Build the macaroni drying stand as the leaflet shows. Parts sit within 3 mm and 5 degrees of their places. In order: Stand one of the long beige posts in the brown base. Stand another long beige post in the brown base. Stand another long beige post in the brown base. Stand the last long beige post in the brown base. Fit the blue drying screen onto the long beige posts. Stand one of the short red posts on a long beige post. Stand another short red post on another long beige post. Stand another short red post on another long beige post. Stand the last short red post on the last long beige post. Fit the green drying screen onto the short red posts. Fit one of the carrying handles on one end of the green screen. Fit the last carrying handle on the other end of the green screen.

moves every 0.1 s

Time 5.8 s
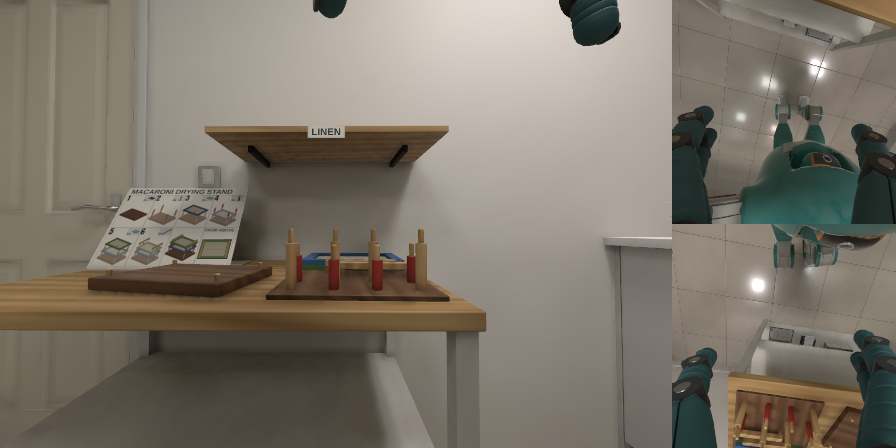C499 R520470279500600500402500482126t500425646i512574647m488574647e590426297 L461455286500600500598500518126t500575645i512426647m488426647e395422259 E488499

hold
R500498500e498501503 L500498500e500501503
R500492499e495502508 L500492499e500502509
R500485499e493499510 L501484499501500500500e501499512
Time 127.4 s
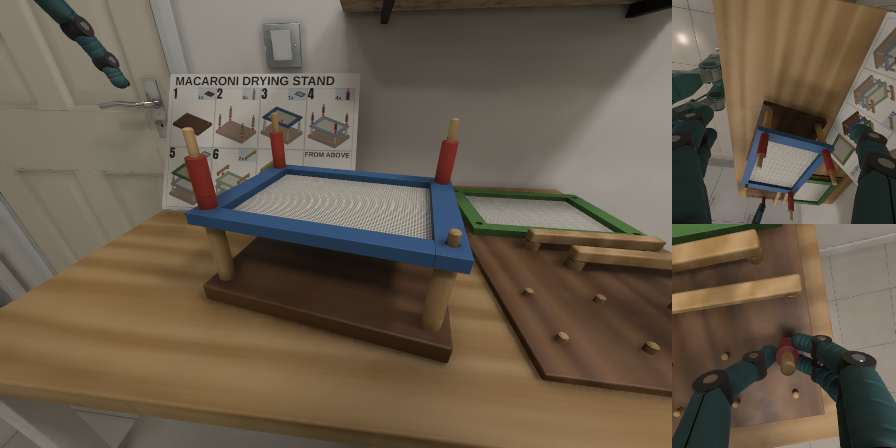C529 R620543297507596526596500473012t500486646i512515647m488515647e637466214 L431495323524597499503500600126t500575645i512426647m488426647e376463266 E507529

R493487500
R488490499500499500500
R482491498500498500500e499495503
R476490498500498500500e499496504
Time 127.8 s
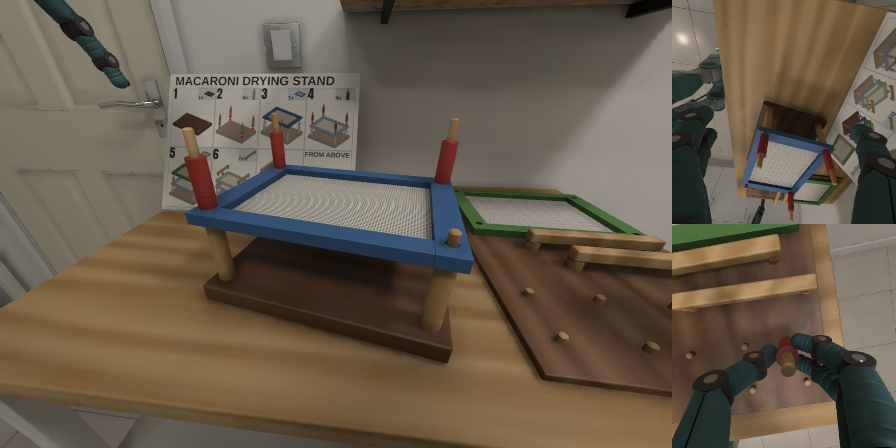C529 R613538296507596527597500474012t500486646i512515647m488515647e636463214 L431495323524597499503500600126t500575645i512426647m488426647e376463266 E507529

R466487497500497500500e498499508
R457484497499496500500e497502514
R453483496499496500500
R452482496500496500500
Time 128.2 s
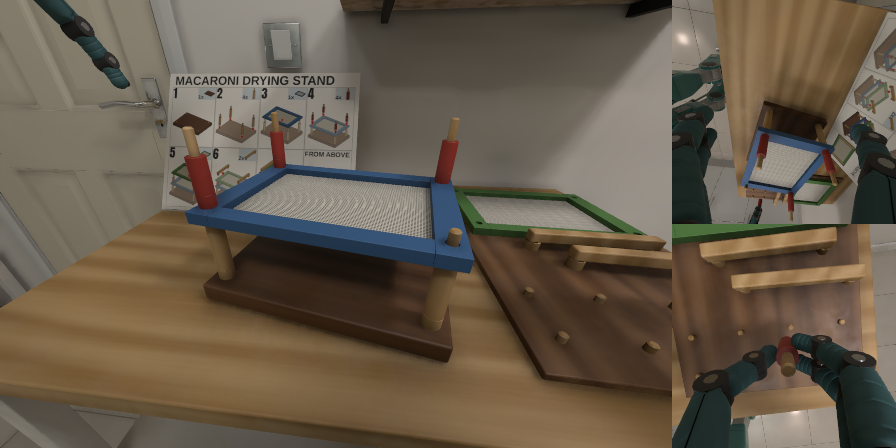C529 R597532295506596526598500479012t500486646i512515647m488515647e635464220 L431496323524597499503500600126t500575645i512426647m488426647e376463266 E507529

R453481496500495500500
R452482496499495501500
R452483496499496501500
R452483496499496500500
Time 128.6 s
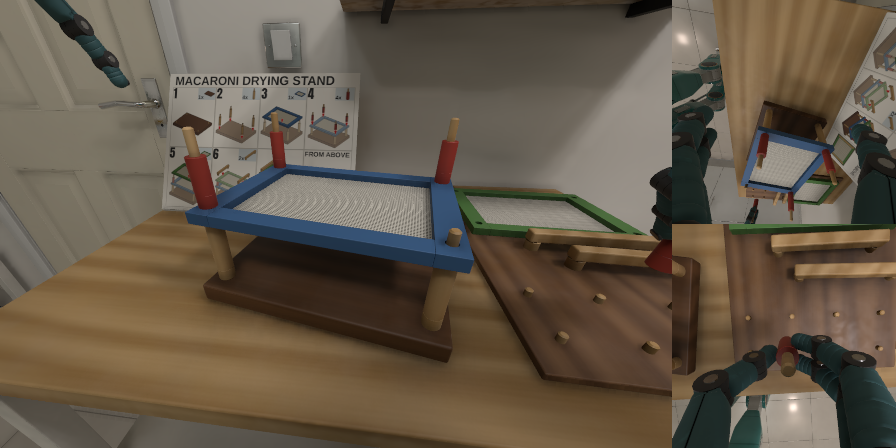C529 R574523293504596526599500487012t500486646i512515647m488515647e631467231 L431495323524597499503500600126t500575645i512426647m488426647e376463266 E507529

R452482496499496500500
R452482496499496501500e478501537
R452482495500495501500e475498537
R452483495500495500500
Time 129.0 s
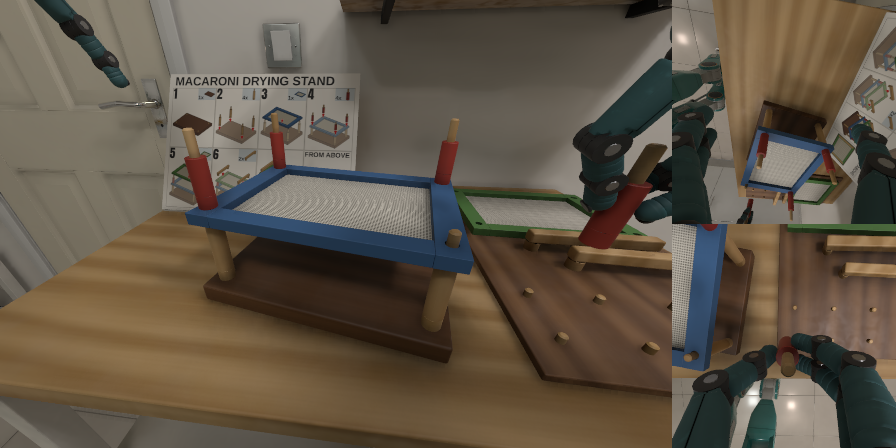C529 R553516291502597526600500494012t500486646i512515647m488515647e622468248 L431495323524597499503500600126t500575645i512426647m488426647e376463266 E507529

R452484495499496500500
R453483496499496501500
R456485496499496501500
R460489496500496500500
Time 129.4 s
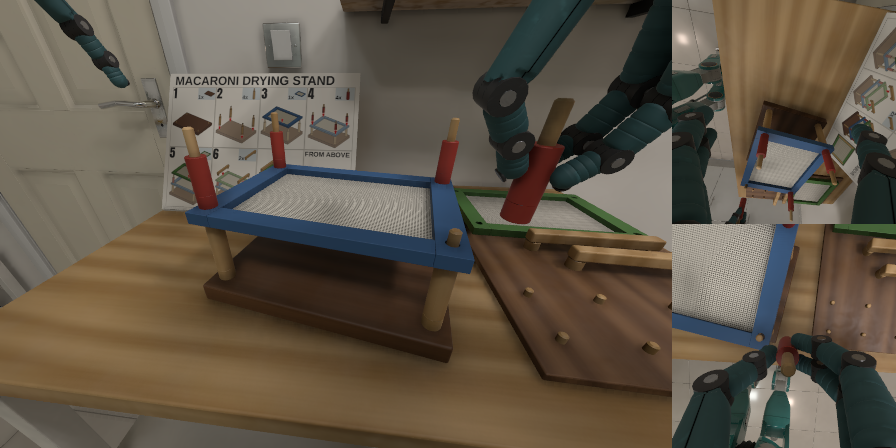C529 R533509290500597525600500500012t500486646i512515647m488515647e607467264 L431495323524597499503500600126t500575645i512426647m488426647e376463266 E507529

R470495497500497500500
R481501498
R491502499500499501500
hold
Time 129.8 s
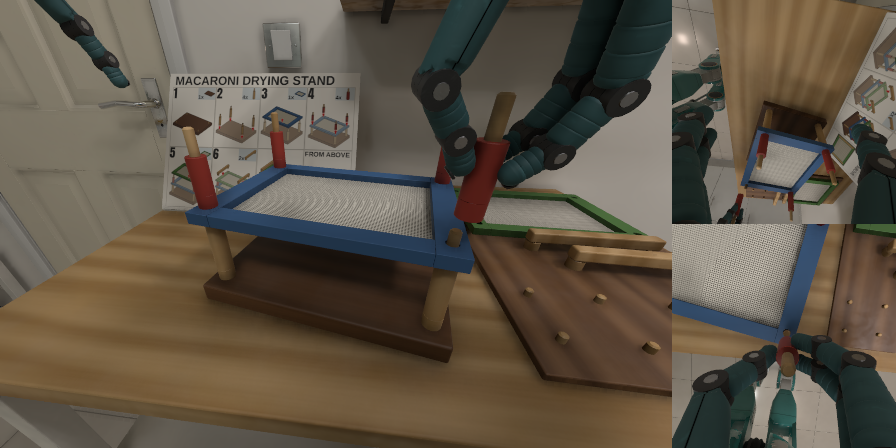C529 R526509289499597525600500502012t500486646i512515647m488515647e599466270 L431495323524597499503500600126t500575645i512426647m488426647e376463266 E507529

hold
hold
R500502503499500499500
R500505506
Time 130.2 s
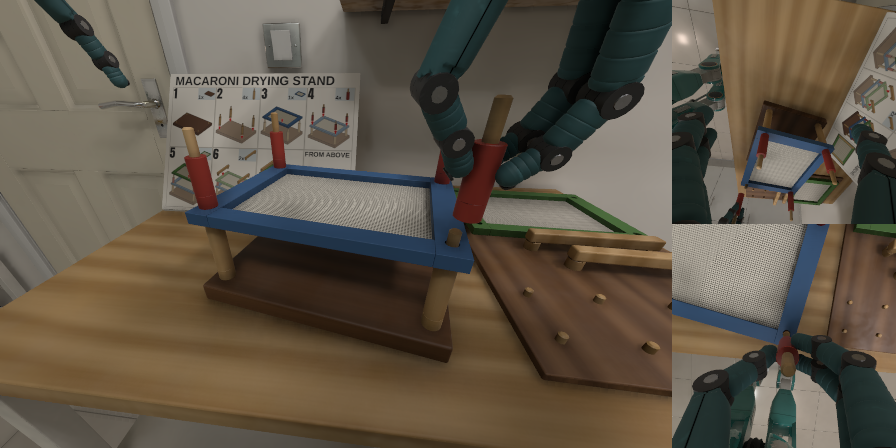C529 R526509290500597524600500502012t500486646i512515647m488515647e598466270 L431495323524597499503500600126t500575645i512426647m488426647e376463266 E507529

R500507506499500499500
R500507505
R499506503500500499500
R499505502
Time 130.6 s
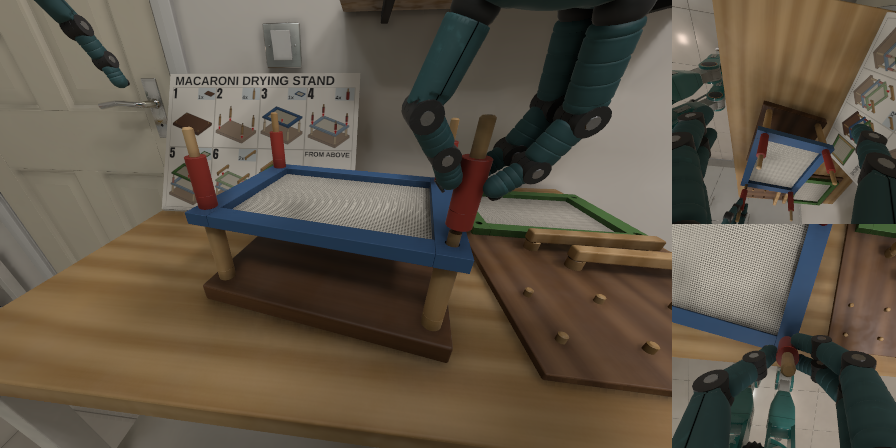C529 R525512292501597524600498502012t500486646i512515647m488515647e597468270 L431495323524597499503500600126t500575645i512426647m488426647e376463266 E507529

R500506501
R501508500
R500510500
R500509500
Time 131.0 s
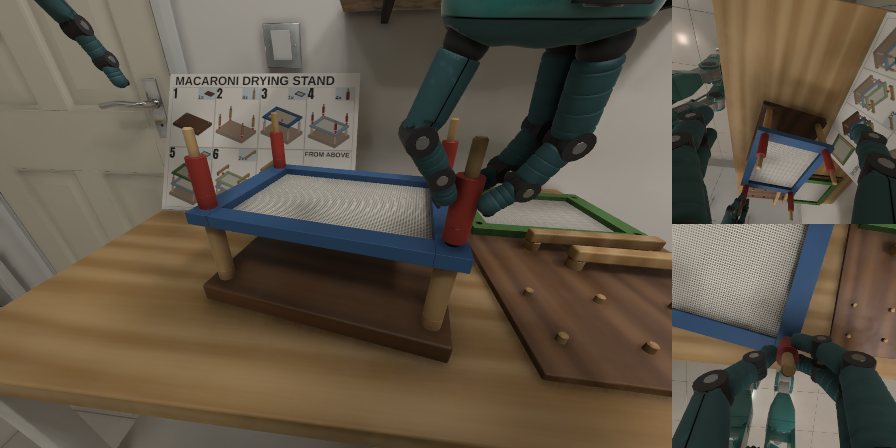C529 R525516292501597524600498502012t500486646i512515647m488515647e597470270 L431495323524597499503500600126t500575645i512426647m488426647e376463266 E507529

R500506500
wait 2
Rt500504498i500496499
Rt500495502i500505502m500505502
Rt500478506i500525506m500521505
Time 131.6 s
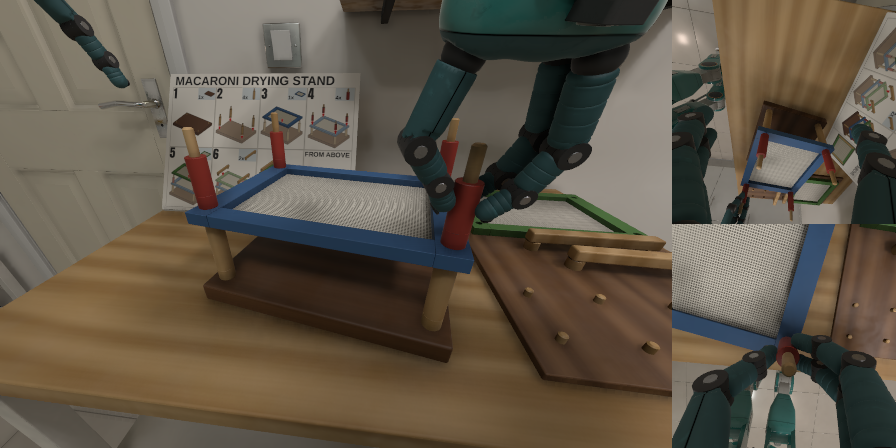C529 R526517292501597524600498502012t500486645i512515647m488515647e598471270 L431495323524597499503500600126t500575645i512426647m488426647e376463266 E507529

Rt500455505i500541504m500538505
Rt500451501i500549499m500544501
Rt500462496i500530497m500539496
Rt500477494i500523495m500526494
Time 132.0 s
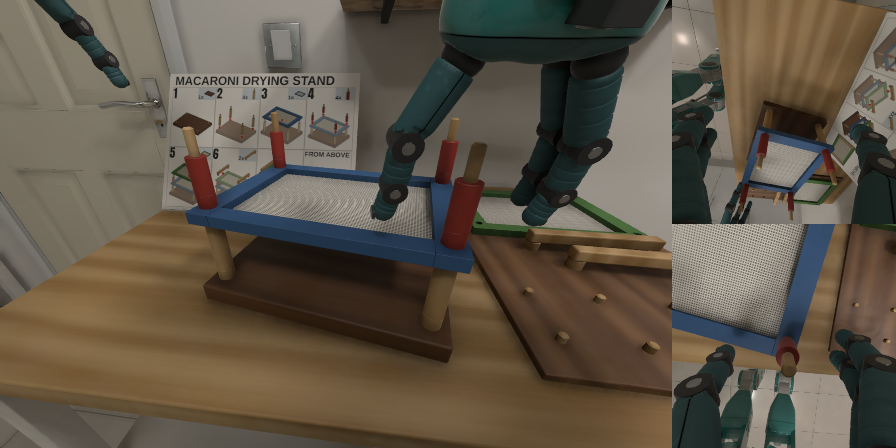C529 R526517292501597524600498502107t500437650i512562650m488560651e598471270 L431495323524597499503500600126t500575645i512426647m488426647e376463266 E507529

Rt500488495i500512496
hold
R500498500m500503499
R500490500
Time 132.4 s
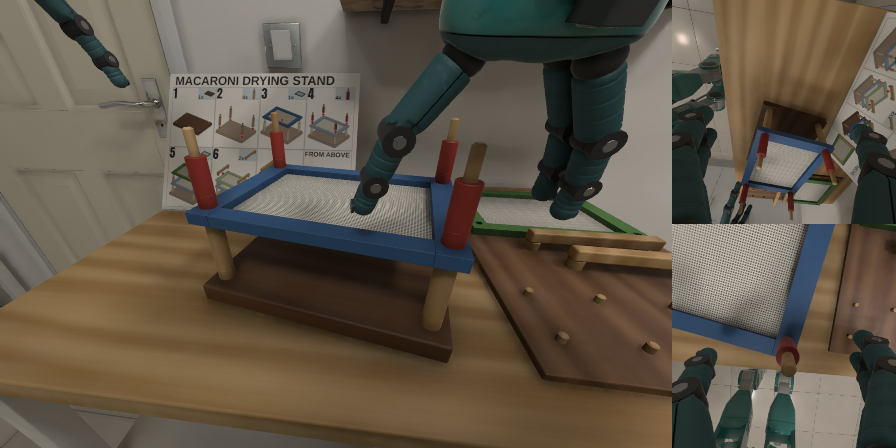C529 R526516292501597524600498502126t500425646i512573647m488573647e598471270 L431495323524597499503500600126t500575645i512426647m488426647e376463266 E507529

R501481500
R505470498e504472497
R510463496e509462493
R513462494e511468490
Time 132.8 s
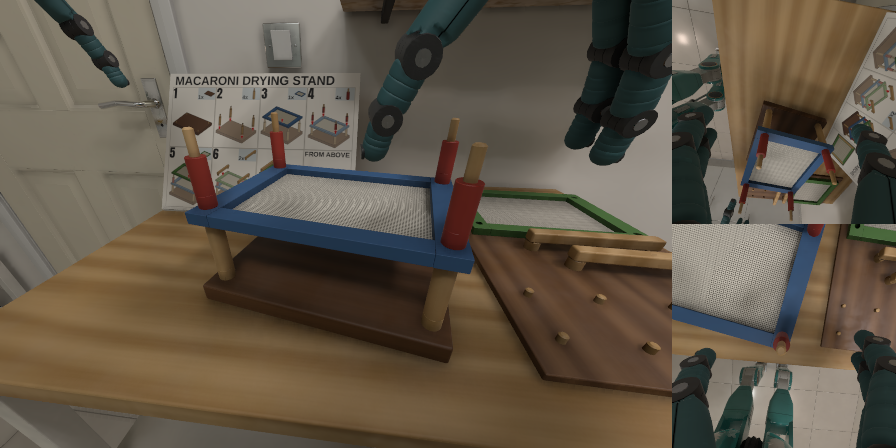C529 R528504291501597524600498502126t500424645i512574646m488574646e600460268 L431495323524597499503500600126t500575645i512426647m488426647e376463266 E507529

R513468493e511479490
R511476495
R508484497
R504492499
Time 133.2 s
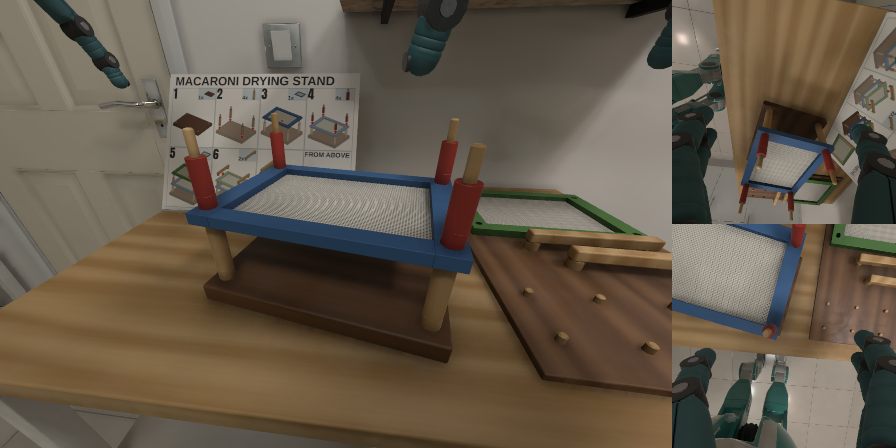C529 R532493289501597524600498502126t500424645i512574646m488574646e603453265 L431495323524597499503500600126t500575645i512426647m488426647e376463266 E507529

hold
hold
B500500501
B500498509
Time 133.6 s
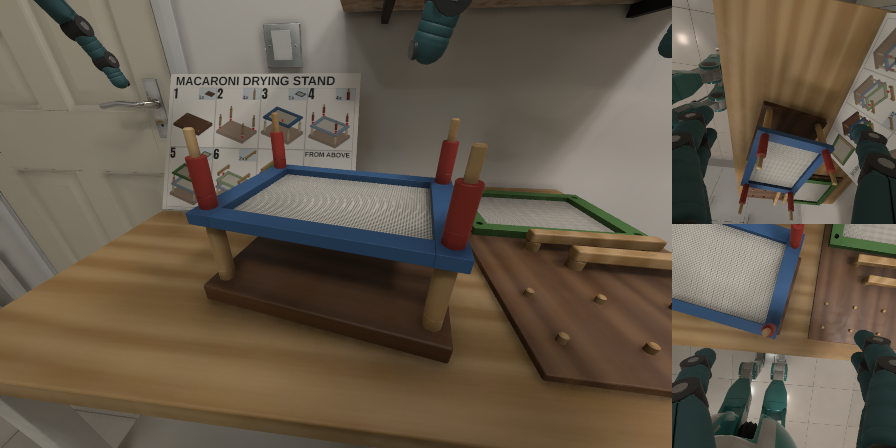C529 R533493289501597524600498502126t500424645i512574646m488574646e604453264 L431495323524597499503500600126t500575645i512426647m488426647e376463266 E507529

B499496523
B499494539
B499491553
B498489562
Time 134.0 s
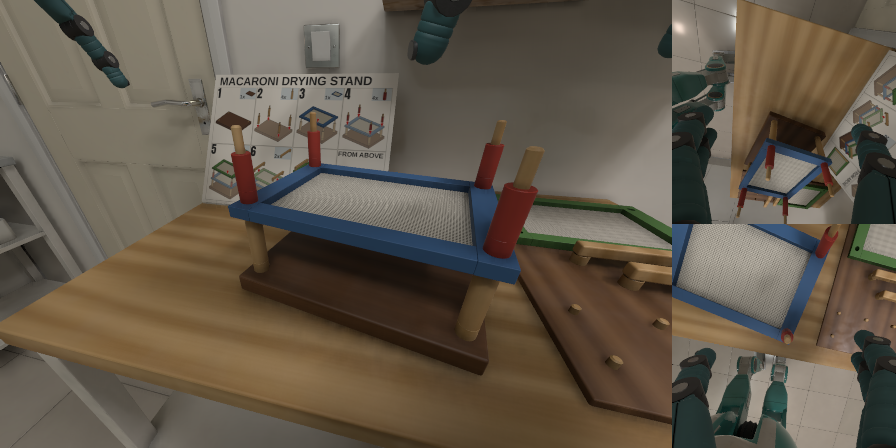C529 R533493289501597524600498502126t500424645i512574646m488574646e605453262 L431495323524597499503500600126t500575645i512426647m488426647e377463269 E507529

B498489567
B498489568
B499489565
B499490556
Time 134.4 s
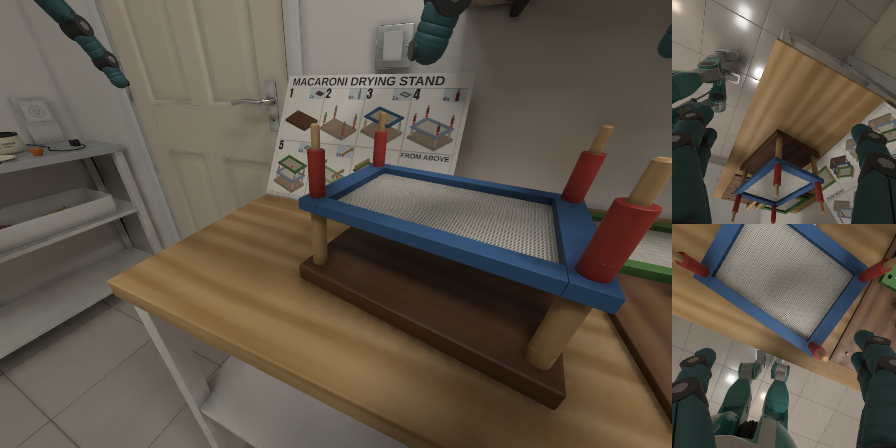C529 R533493289501597524600498502126t500424645i512574646m488574646e604453263 L431495323524597499503500600126t500575645i512426647m488426647e377463269 E507529

B499493544
B499495530
B499498514
hold
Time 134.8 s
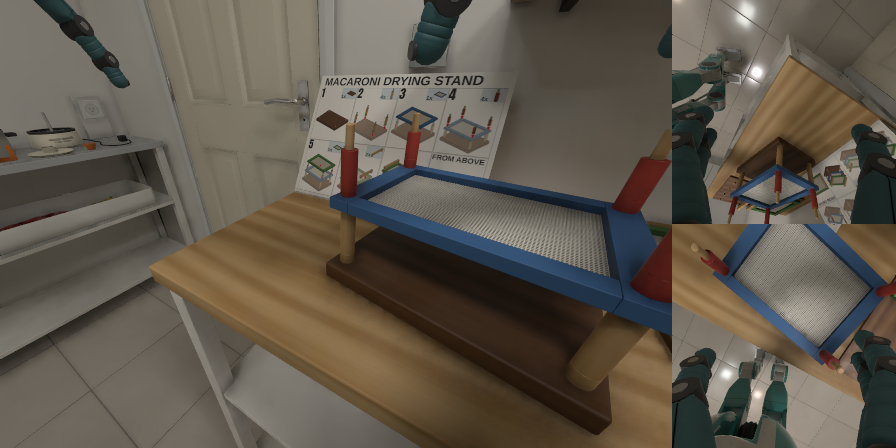C529 R533493289501597524600498502126t500424645i512574646m488574646e603453265 L431495323524597499503500600126t500575645i512426647m488426647e376463266 E507529

hold
hold
hold
hold
E499500
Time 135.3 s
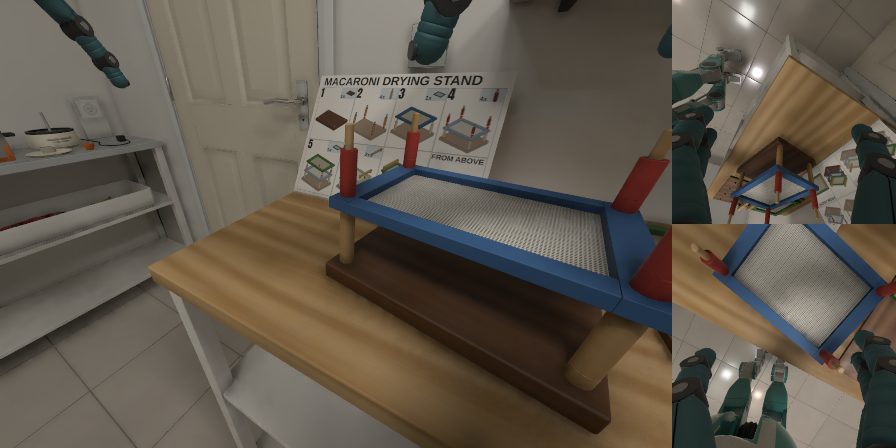C529 R533493289501597524600498502126t500424645i512574646m488574646e603453265 L431495323524597499503500600126t500575645i512426647m488426647e376463266 E507529

E485495
E458485
E427474
E405466
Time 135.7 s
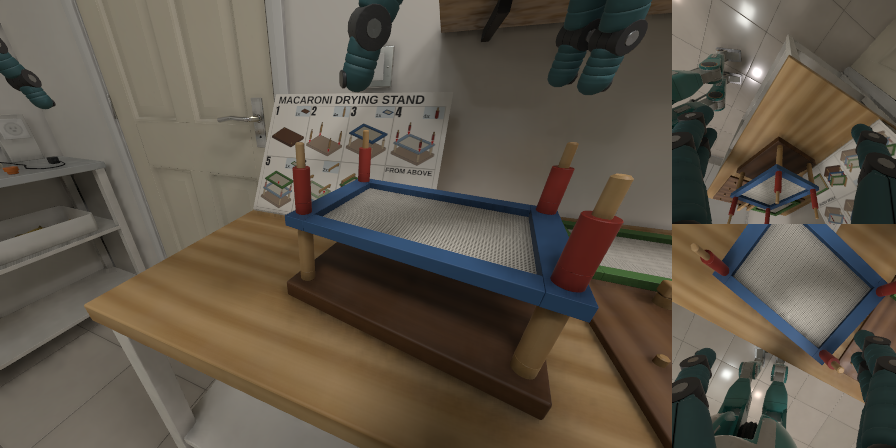C526 R523494292498597524599498516126t500424645i512574646m488574646e597454279 L418497312524597503488500599126t500575645i512426647m488426647e372465247 E498526

E400464
E417470
E448481
hold
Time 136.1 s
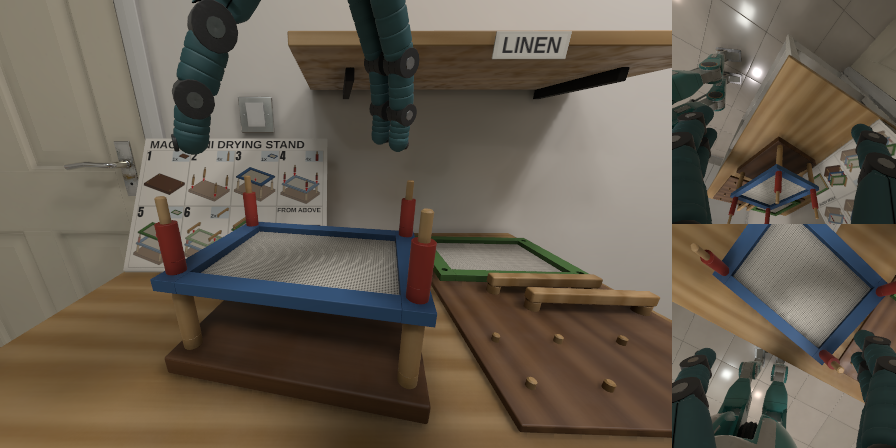C519 R498497296489597521586498551126t500424645i512574646m488574646e571457310 L392500275521597511453500588126t500575645i512426647m488426647e373468199 E477518

hold
hold
hold
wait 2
R511503503499502500500t500506500i500494500m500495500
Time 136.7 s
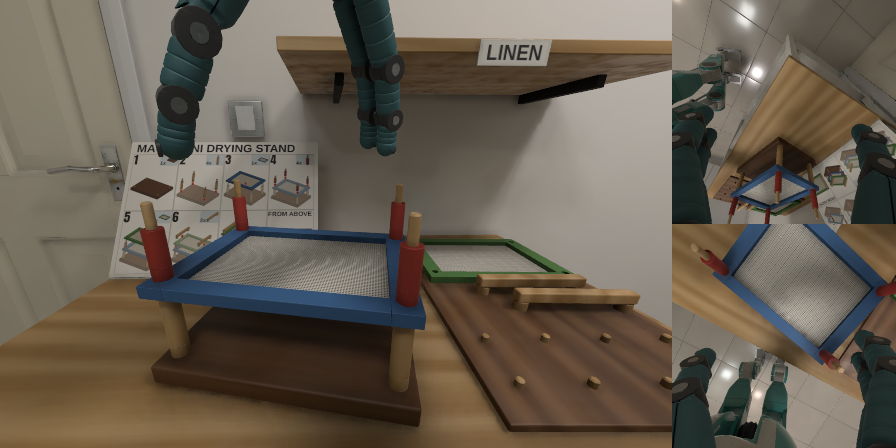C518 R496497296489597521584498554126t500424645i512574646m488574646e569457312 L391500272521597512450500587126t500575645i512426647m488426647e374468195 E475518

R523506508498504500500t500513500i500488500m500488500
R536509512497507500500t500513500i500488500m500488500
R545512515497508500500t500510500i500489500m500489500
R549513516497509500500t500507500i500489500m500489500
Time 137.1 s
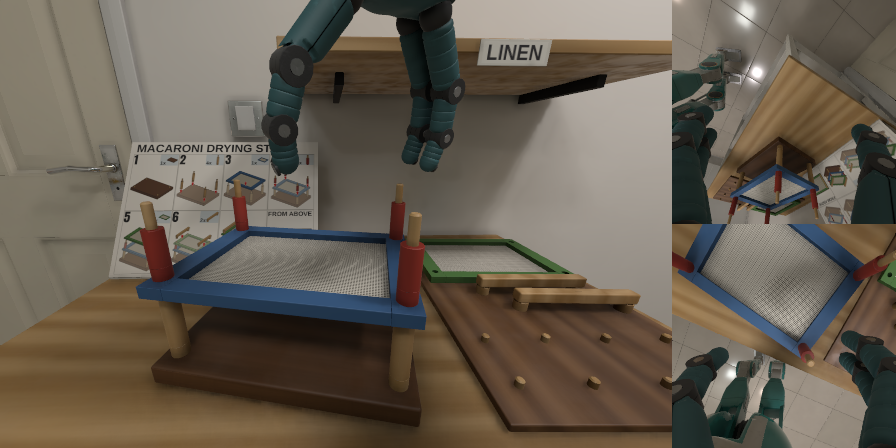C518 R507500299490598519588500547108t500437645i512562647m488562647e586460309 L391500272521597512450500587126t500575645i512426647m488426647e374468195 E475518

R550513516496509499500t500505500i500488500m500489500
R550513516496509499500t500505500i500488500m500489500
R550513517496509499500t500506500i500488498m500489499
R550513517496509499500t500507500i500488492m500489494e547488463
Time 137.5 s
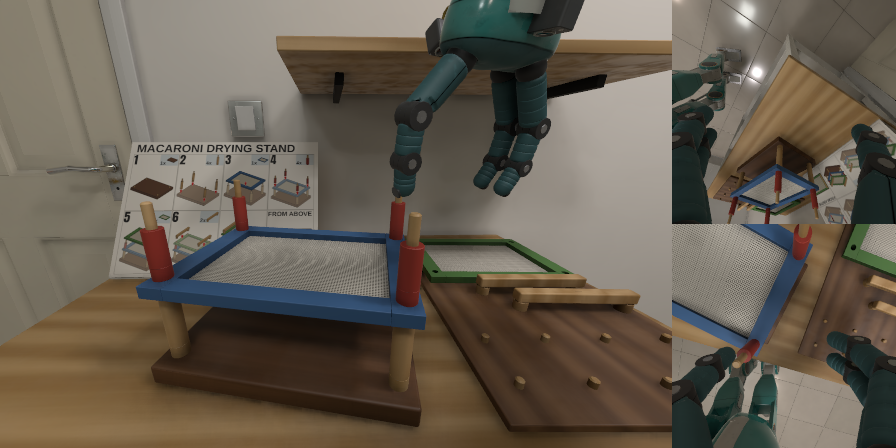C518 R532507307493599513594502533086t500445646i512546646m488548647e610460297 L391500272521597512450500587126t500575645i512426647m488426647e374468195 E475518

R549513516496509500500t500508500i500488487m500488490
R549513516497509500500t500509498i500488486m500487485
R550514516497509499500t500509495i500490491m500489489
R550513516496509499500t500509492i500497496m500497494
